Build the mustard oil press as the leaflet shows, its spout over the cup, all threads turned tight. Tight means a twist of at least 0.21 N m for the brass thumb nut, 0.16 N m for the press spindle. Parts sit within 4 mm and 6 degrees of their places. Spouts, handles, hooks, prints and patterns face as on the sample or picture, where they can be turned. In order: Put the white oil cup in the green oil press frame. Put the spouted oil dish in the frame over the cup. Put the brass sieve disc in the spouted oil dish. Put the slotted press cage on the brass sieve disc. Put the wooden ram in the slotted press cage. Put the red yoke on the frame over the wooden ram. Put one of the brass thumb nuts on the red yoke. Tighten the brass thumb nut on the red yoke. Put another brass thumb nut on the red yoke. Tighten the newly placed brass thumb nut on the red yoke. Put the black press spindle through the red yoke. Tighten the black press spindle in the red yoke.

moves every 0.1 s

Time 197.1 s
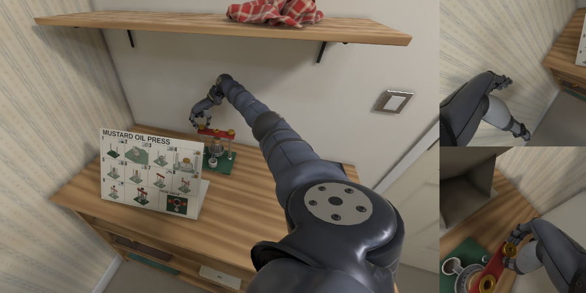C541 R479618425500600500400500508030t515524625i523569625m506569625r490540566l479539560e535573355 L365560269500600500574500432096t515512623i521394624m504394625r487393622l472396602e377553183 E453541

R500500500500503500500t500499500i500496500m500496500
R499500500500506500500t500505499i500499500m500499500
R500500500501512500500t501514497i500496499m500497499r500501498l500500498
R501500500500520500500r500500497
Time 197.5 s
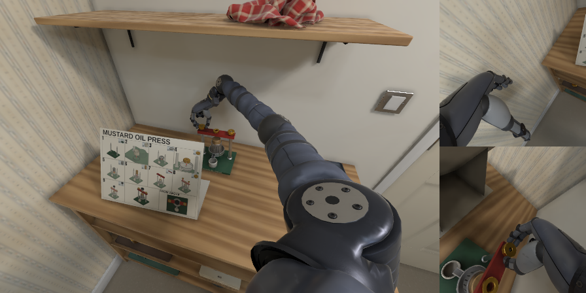C541 R479618425500600500402500521025t514526624i524567625m506566625r490540565l479539558e539575354 L365560269500600500574500432096t515512623i521394624m504394625r487393622l472396602e377553183 E453541

R501500500500531500500t502511498i499496499r500500497l501500497
R500500500500540500500t503514497i499492498m500495498r500500497
R499500500500544500500t503517495i498490497m500493497r500500497l501501498e523506494
R498500500500546500500t503520495i498488497m500492497r500500497l500500498e506515494
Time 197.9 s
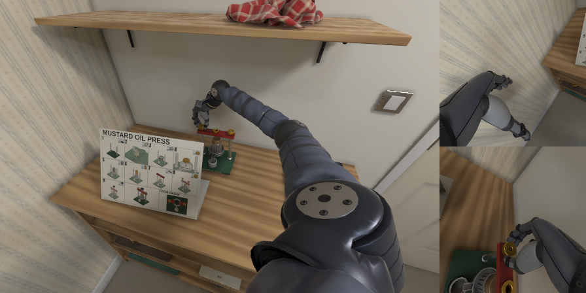C541 R479618425501600500424501565024t514527624i524567625m506565624r490540562l479540556e551578352 L365560269500600500574500432096t515512623i521394624m504394625r487393622l472396602e377553183 E453541

R498500500500548500500t503522493i498488496m499491496r500500497l500500498e492519495
R499500500500552500500t504525492i498487496m499490496l500500498
R499500500500556500500t505525492r500501497l500501498
R499500501500558500500m500491497l500501498
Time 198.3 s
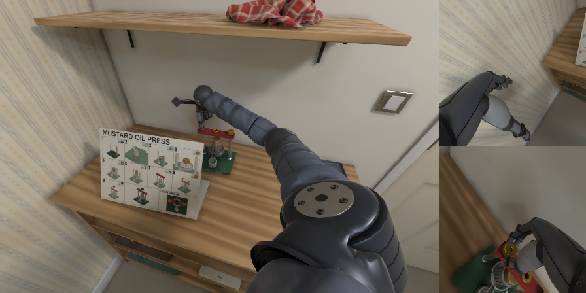C541 R479618425500600500498500600023t513527624i523566625m506564624r490540558l478540553e545584351 L365560269500600500574500432096t515512623i521394624m504394625r487393622l472396602e377553183 E453541

R499500501500558500500l500501498
R499500501500558499500e441491502
R499500501500554499500t506525492i499489497m500492497r500501499l500501499
R499499500500535499500
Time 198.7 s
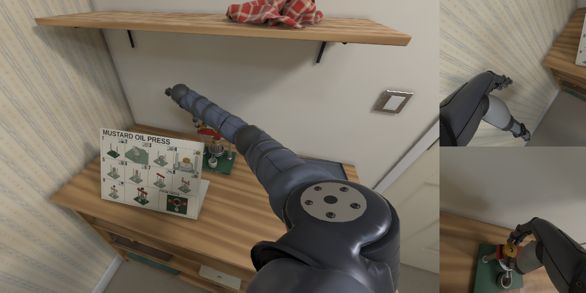C540 R479618425499600500564500577023t512526624i523565625m506564624r490541557l478541551e523582352 L365560269500600500574500432096t515512623i521394624m504394625r487393622l472396602e377553184 E453541

Rt507523493i499490497m500493497r500501499
Rt507521494r499501499
Rt507520494i499490497m500493497r499502499
R500500500500500500500t507519494i499491497
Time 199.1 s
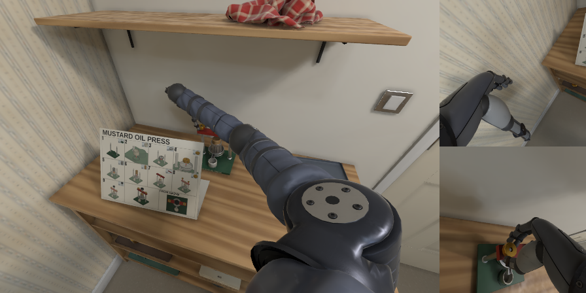C541 R479618425500600501572500569024t513527624i524566625m506565624r490543556l478542551e519581351 L365559269500600500574500432096t515512623i521394624m504394625r487393622l472396602e377553183 E453541

hold
R500500501
hold
Rt505517496i498492498m500495498
R499500501499499500500t502507498i499497499m500498499
R498499501498498500500t500499500i500501500m500501500
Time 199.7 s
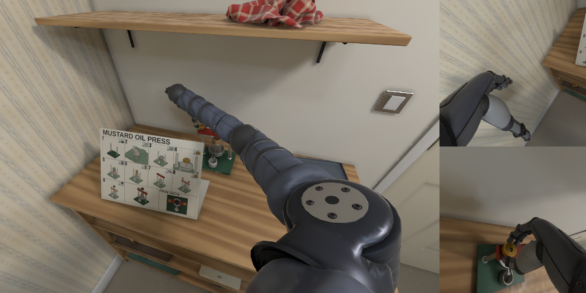C540 R479618425500600501572499569024t514526624i524566625m506565624r489543556l478542551e519581351 L365559269500600500574500432096t515512623i521394624m504394625r487393622l472396602e377553184 E453541

R498499501498495500500t500498500i501502500m500502500
R499500501499490500500t500498500i501503500m500503500
R500501500499476500500t501497500i500504500m500504500
R500501499499461500500t501496500i500504500m500505500r500498504l501498502
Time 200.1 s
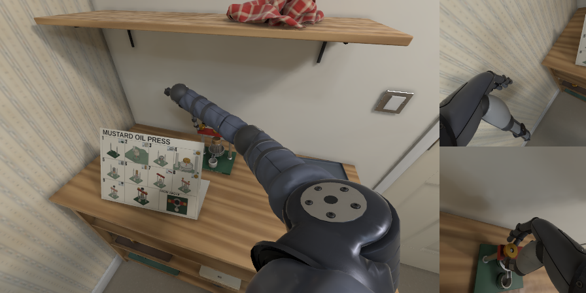C541 R479618425500600500558500581031t514523624i524569625m506569624r489543556l478542551e525582351 L365560269500600500574500432096t515512623i521394624m504394625r487393622l472396602e378553183 E453541

R501500499500452500500t501497500r500499503l500499503
R502499500500450501500t501499500i500502500r500498507l501498506
R501499500499450501500m500501501r500500504l500500504e544495499
R500500500499450501500r500500504l500500502
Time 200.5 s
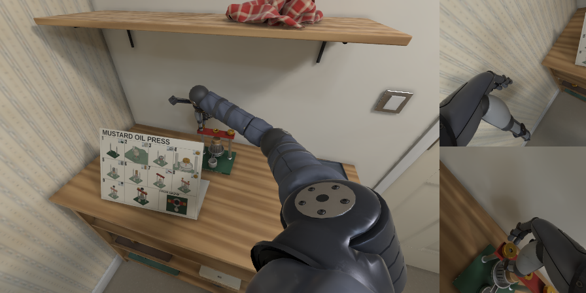C541 R479618425500600500491500600037t515521624i524572625m506572625r490541562l478540556e544584351 L365559269500600500574500432096t515512623i521394624m504394625r487393622l472396602e377553183 E453541

R499500500500450501500r500500502l500500502
R500500500500451501500r500500502
R501500500500453501500e503491503
R501499501499454501500r500499501l501500501
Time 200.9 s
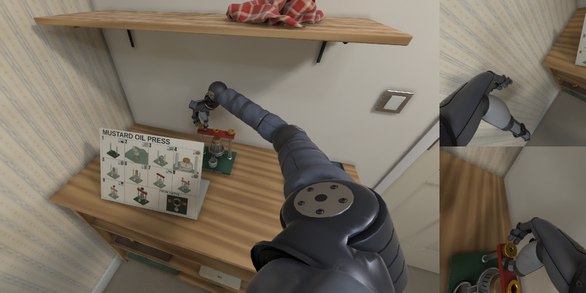C541 R479618425501600500428501569037t515521624i524573625m506573625r490541564l478540558e550581351 L365559269500600500574500432096t515512623i521394624m504394625r487393622l472396602e377553183 E453541

R500499501500456501500
R498500500500459501500r500499501
R499500500500462500500l500499501
R499499499500474500500
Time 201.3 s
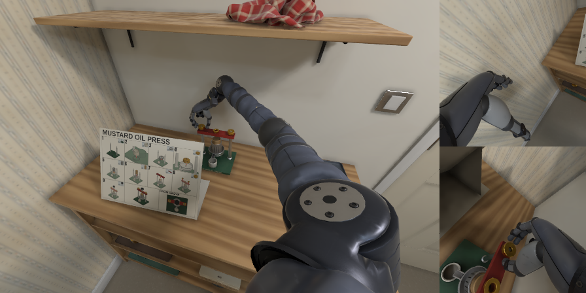C541 R479618425500600500401500517037t515521624i524573625m506573625r490540566l479539559e537576354 L365560269500600500574500432096t515512623i521394624m504394625r487393622l472396602e377553183 E453541

hold
hold
hold
R501501500500500500500
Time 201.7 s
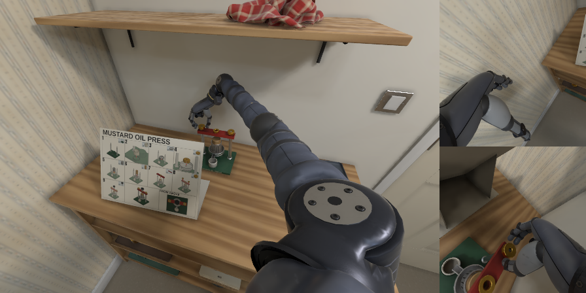C541 R479618425500600500400500507037t515521624i524573625m506573625r490540566l478539560e534574355 L365559269500600500574500432096t515512623i521394624m504394625r487393622l472396602e377553183 E453541

R500501500
Rt500505500i499496500m501495500
hold
R501499500500501500500i500496500m500495500
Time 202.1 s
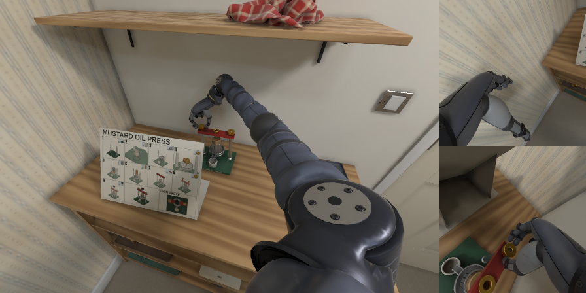C541 R479618425500600500400500507031t515523624i523570625m507569625r490540566l478539560e534574355 L365560269500600500574500432096t515512623i521394624m504394625r487393622l472396602e377553183 E453541

Rt500499500i500496500m500495500
R500500500500502500500i500496500
R499500500500503500500t500503499i499500500m500498499
R500500500500507500500t501512498i499497499m500496498r500500498l501501498
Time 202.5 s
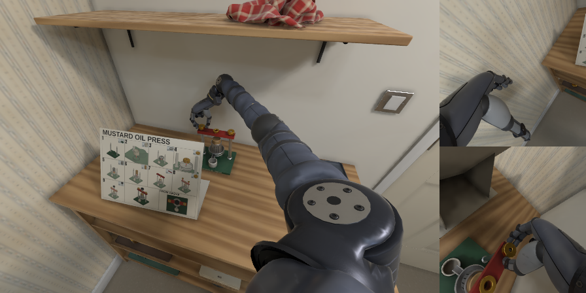C541 R479618425500600500401500510028t515523624i523566625m507565626r490540566l478539560e535575354 L365560269500600500574500432096t515512623i521394624m504394625r487393622l472396602e377553183 E453541

R501500500500515500500t501517496i499495498m499494497r500500497
R501500500500525500500t502517496i500494498m499494497l501501497
R500500500500535500500t502517495i499493498m500493497r500500497
R499500499500542500500t502517495i499492498m500492497r500500497l501500498e526515492
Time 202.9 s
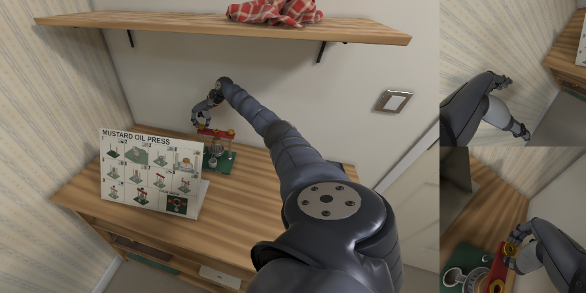C541 R479618425500600500410500543024t515526624i524566625m506564624r490540563l479540556e545579353 L365559269500600500574500432096t515512623i521394624m504394625r487393622l472396602e377553183 E453541

R499500499500547500500t502518495i499491498l500500498e510523490
R498500500500550500500t503520495i499490498m500490497r500500497l500500498e492529489
R499500500500553500500t503523493i498489497m500489496l500500498
R499500500500556499500t504524492r500501497l500501498
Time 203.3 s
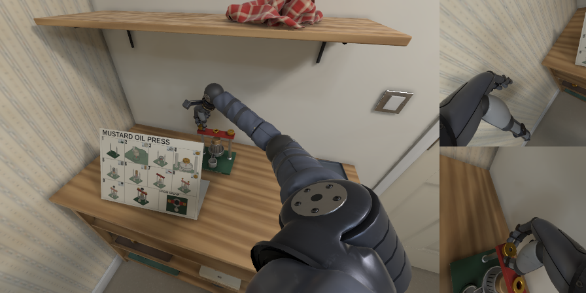C541 R479618425500600500451500587024t514526624i524565625m506564625r490540560l479540554e545589349 L365560269500600500574500432096t515512623i521394624m504394625r487393622l472396602e377553183 E453541

R498500500500558499500l500501498
R498500500500558499500r500501498l500501498
R499500500500558499500
R498500500500557499500
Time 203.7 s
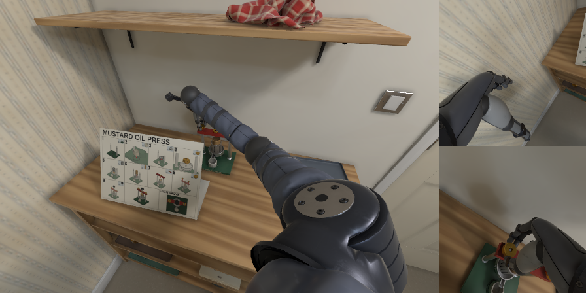C540 R479618425499600500541500591023t513526624i523565625m507564625r490541557l478541552e527590349 L365560269500600500574500432096t515512623i521394624m504394625r487393622l472396602e377553183 E453541

R498500500500543499500t505525492r500502499l500501499
R498500500500521499500
R499500500
Rt507523493m499489496
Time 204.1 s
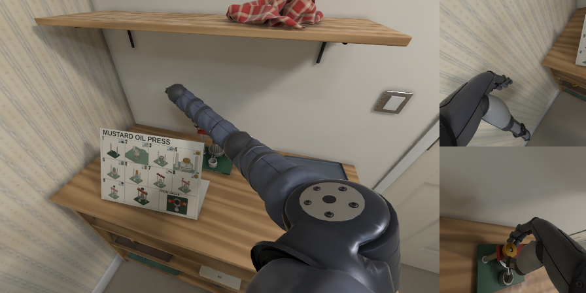C540 R479618425500600501572499569023t513526624i523565625m507564625r490543556l478542551e515585349 L365560269500600500574500432096t515512623i521394624m504394625r487393622l472396602e377553183 E453541

R500500501500500500500
hold
hold
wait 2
R499500501499499500500t503513497i499495499m500495498
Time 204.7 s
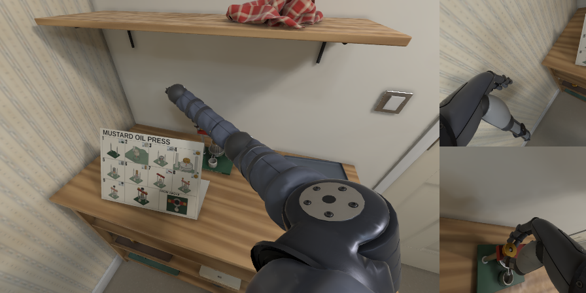C540 R479618425500600502573499569023t514526624i523565625m506564625r490543556l478542551e515586349 L365560269500600500574500432096t515512623i521394624m504394625r487393622l472396602e377553184 E453541

R498500501498497500500t500501500i500499500m500499500
R498500501498493500500t500499500i500501500m500501500
R498500500499487500500t500498500i500502500m500503500
R499501500499473500500t500497500i500504500m500504500
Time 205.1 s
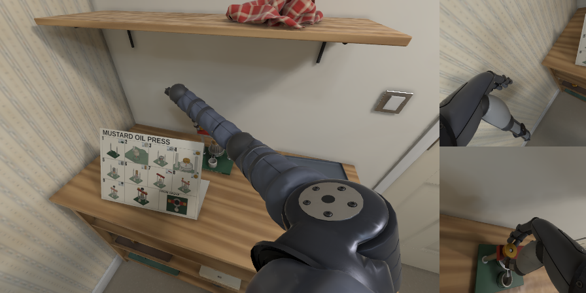C541 R479618425500600501565499576028t513524624i523566625m506566625r490543556l478542551e518587348 L365560269500600500574500432096t515512623i521394624m504394625r487393622l472396602e377553183 E453541

R500501500499459500500t501496500i500505500m500506500r500499502l500499501
R501500499499451500500t501497500m500506500r500498504l500499503
R501500499499450501500i501503500m501504500r500499503l501498503
R501500500499450501500t501500500r500499506l501498506e541498500
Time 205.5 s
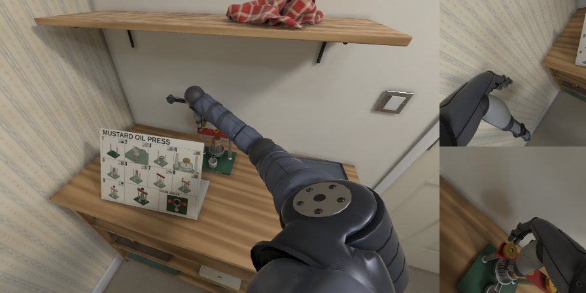C541 R479619425500600500506500600037t514520624i523572625m506573625r490541559l478541553e536592348 L365560269500600500574500432096t515512623i521394624m504394625r487393622l472396602e377553183 E453541

R500500500500450501500l500499504
R500500500500450501500r500499504l500500503
R500500500499450501500l501500502
R500500500499450501500r500500502l501500502
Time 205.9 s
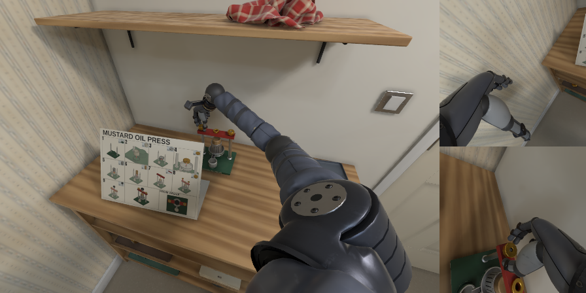C541 R479619425501600500438501578037t515520624i524572625m507573625r490540564l478540558e546589349 L365560269500600500574500432096t515512623i521394624m504394625r487393622l472396602e377553183 E453541

R500499501500452501500
R500500500500456501500l500500501
R500500500500460501500
R499500499500466500500
